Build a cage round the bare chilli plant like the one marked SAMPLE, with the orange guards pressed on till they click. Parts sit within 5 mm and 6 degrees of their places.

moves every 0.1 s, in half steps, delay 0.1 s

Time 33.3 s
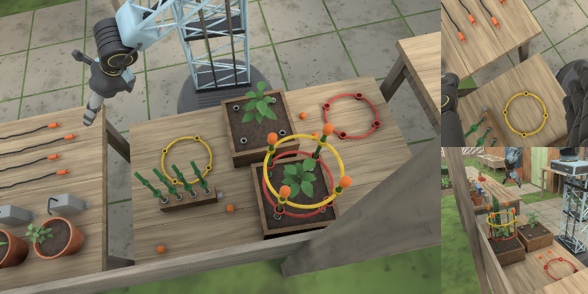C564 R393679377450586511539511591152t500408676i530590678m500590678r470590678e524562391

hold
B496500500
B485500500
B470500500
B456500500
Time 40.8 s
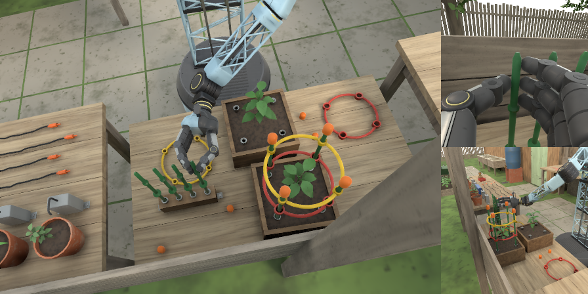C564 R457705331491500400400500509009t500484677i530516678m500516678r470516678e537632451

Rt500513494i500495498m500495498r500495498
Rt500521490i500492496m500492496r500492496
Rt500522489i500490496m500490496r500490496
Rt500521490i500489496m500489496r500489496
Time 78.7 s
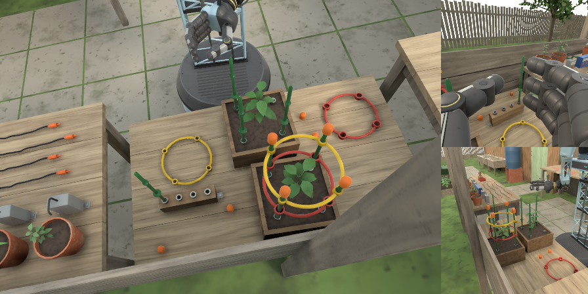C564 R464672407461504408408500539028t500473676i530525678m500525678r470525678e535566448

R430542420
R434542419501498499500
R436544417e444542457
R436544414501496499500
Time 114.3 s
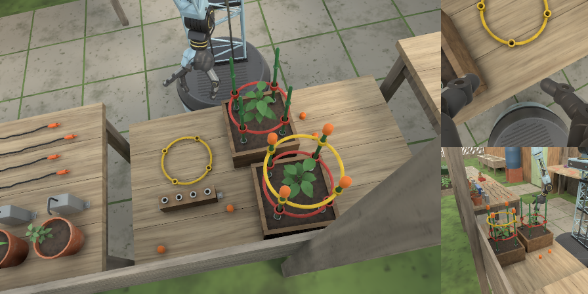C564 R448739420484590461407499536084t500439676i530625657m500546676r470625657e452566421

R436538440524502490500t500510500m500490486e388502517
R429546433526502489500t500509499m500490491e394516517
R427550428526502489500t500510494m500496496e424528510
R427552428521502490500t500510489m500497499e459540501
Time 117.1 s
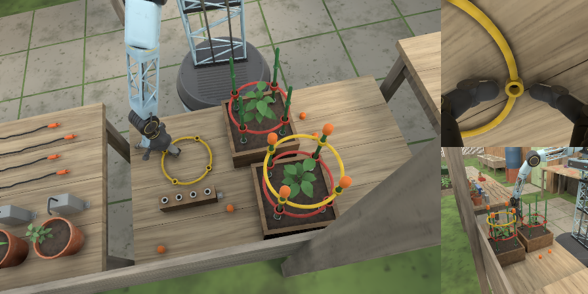C564 R406788379499600500409499540038t500468658i530625657m500529660r470622659e439616419

hold
hold
R500504500
R500510500
R501514501
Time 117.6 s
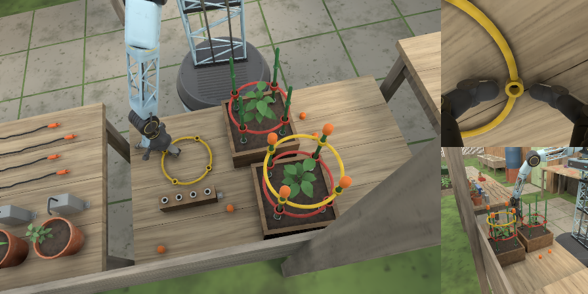C564 R406788379499600500409499540038t500468658i530625657m500529660r470622659e439616419

R500512500
R500500500
Rm500500501
Rt500500501
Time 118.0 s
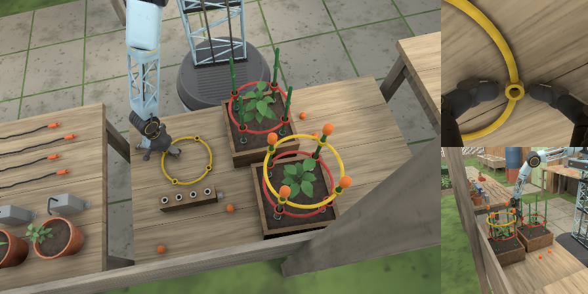C564 R406789379500600500408500540038t500469657i530625657m500529659r470622659e439617419

hold
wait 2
R500504500t500502500m500498500r500503497
R500506500t500505500m500495500
hold
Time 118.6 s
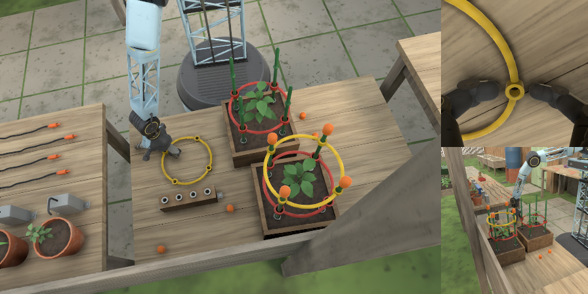C564 R406789379499600500409499540037t500469657i530625657m500529660r470622659e439617419

Rm500495500
R500504503500500500500m500496501
Rt500502501m500496501
Rt500503501m500496501
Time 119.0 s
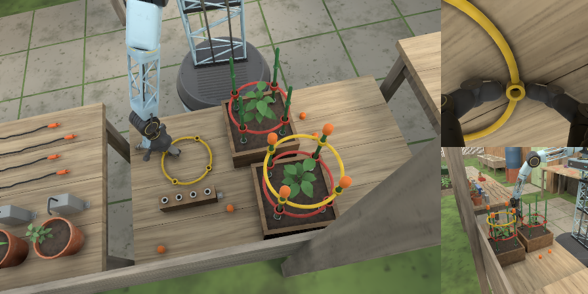C564 R406789379500600500408500540028t500473657i530625657m500523660r470621660e439617419

Rt500504500m500495500
Rt500504500m500495500
Rt500499500m500499500
Rt500506497i500496503m500489494r500501499
Rt500514493i500493506m500478487r500498502
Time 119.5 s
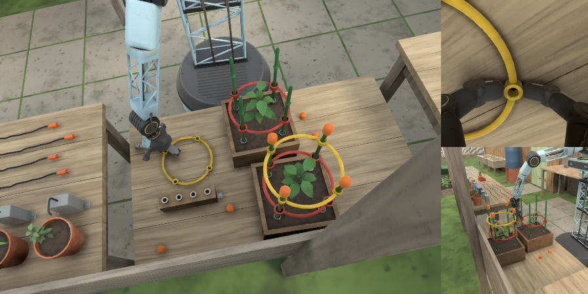C564 R406789379500600500408500540021t500475658i530625657m500519660r470621660e439617419

Rt500519489i500493506m500470480r500494504
Rt500518491i500492506m500472482r500492506
Rt500519490i500492506m500470481
Ri500492506r500492506
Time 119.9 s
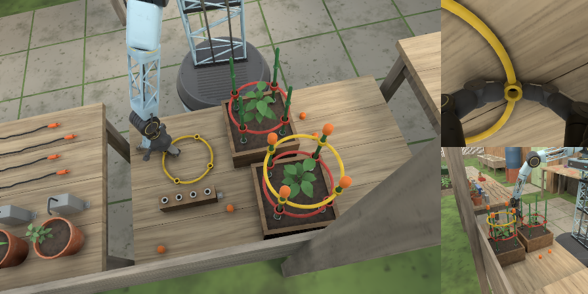C564 R406790379499600500409499540017t500477656i530619662m500517659r470618662e440618419

Rt500519490i500492506r500492506
R501494501i500492505
R501484501i500492505r500492506
R501472499i500492505r500492505
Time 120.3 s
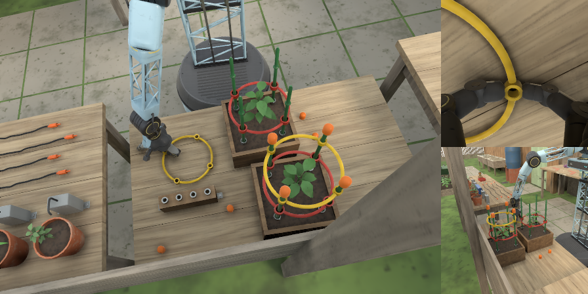C564 R406789379498600501408498540017t500477657i530614665m500517659r470614666e441617419

R499464499i500492505r500493504
R499454499i500492505r500495503
R500446500i500492505r500494503
R500448500i500492504r500494503
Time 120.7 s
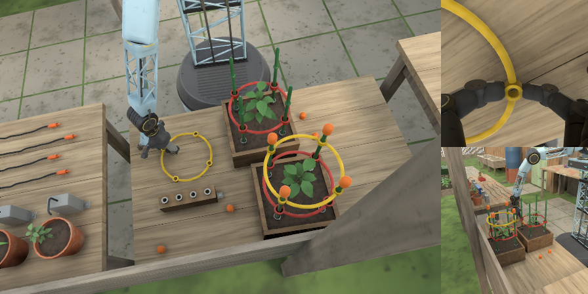C564 R406782379499600500408499540017t500477657i530604672m500517659r470605672e440610418

R500460500
R500480500r500496502
Ri500498501r500496502
hold
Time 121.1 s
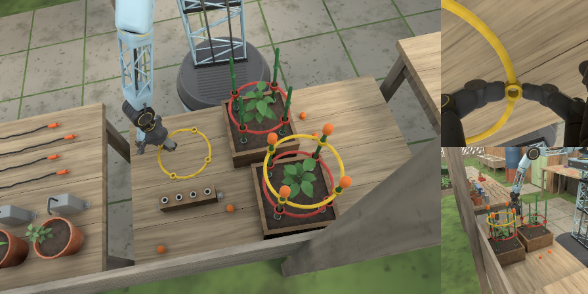C564 R406774379499600500408499540017t500477657i530596676m500517659r470599675e440601418

hold
R504482504
R508464506499502499500
R517438509499504499500
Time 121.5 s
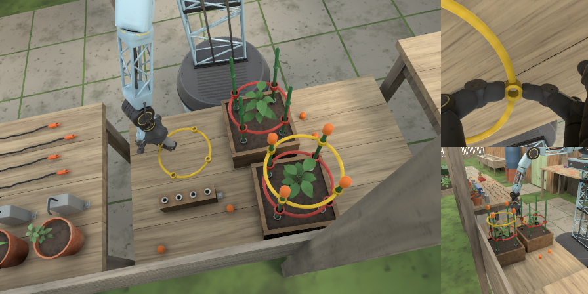C564 R407772380499600500408500540017t500477657i530595676m500517659r470596676e440600418

R521424513501506499500
R527406513500508500500
R530398516500508500500
R530394516501508499500e531394515
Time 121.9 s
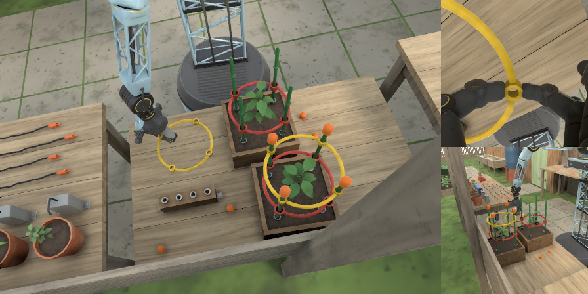C564 R412755382499600499411500545017t500477657i530595676m500517659r470596676e443584418

R530396516503506500500e534402517
R530396516503506500500e538404522
R530394516501506499500e545406526
R530394516501508499500e546408530
